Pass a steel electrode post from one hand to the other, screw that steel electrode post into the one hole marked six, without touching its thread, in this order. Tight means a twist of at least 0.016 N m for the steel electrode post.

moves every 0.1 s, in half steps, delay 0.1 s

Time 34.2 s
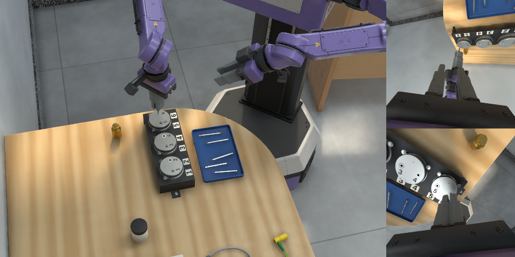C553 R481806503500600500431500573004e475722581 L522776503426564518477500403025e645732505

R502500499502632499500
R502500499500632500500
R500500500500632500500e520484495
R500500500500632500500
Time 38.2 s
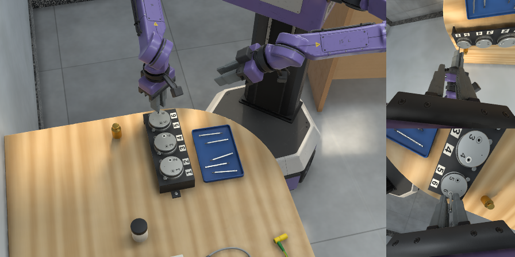C553 R481806502500600500442500418013e471726582 L522776503426564518477500403025e645732505

R500500500500368500500
R500500500500368500500
R500500500500368500500e496504502
R501500502502370499500
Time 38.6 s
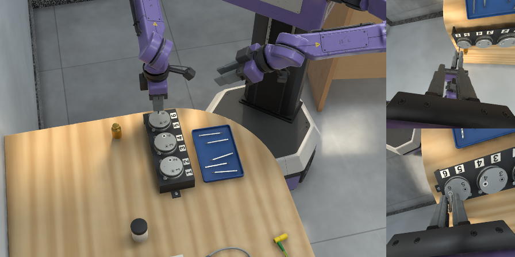C553 R481806502500600500522500402013e470728583 L522776503426564518477500403025e645732505

R501500502502406499500
R500500500500450500500
hold
R500500500500498500487
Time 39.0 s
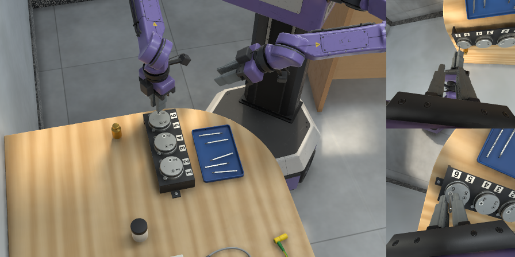C553 R481806502500600500569500427013e469728583 L522776503426564518477500403025e645732505

hold
hold
hold
R500500500500504500500
R500500500500538500500
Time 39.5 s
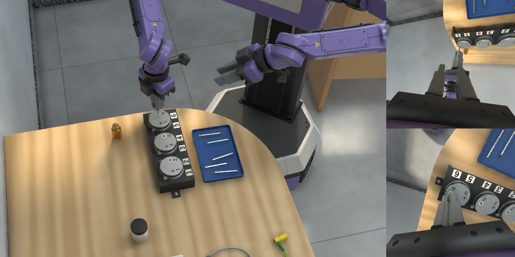C553 R481806503500600500568500427004e469728583 L522776503426564518477500403025e645732505

R500500500500582500500
R500500500500618500500
R500500500500630500500e508490498
R500500500500632500500
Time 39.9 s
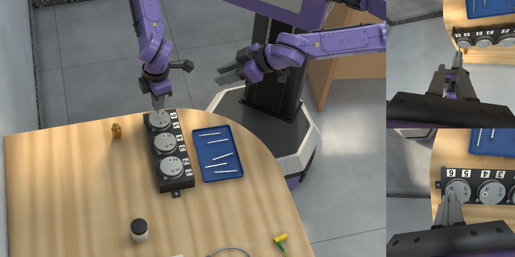C553 R481806503500600500533500406004e469728582 L522776503426564518477500403025e645732505

R502500499500632500500
R502500499500632500500
R502500499500632500500
R500500500500632500500
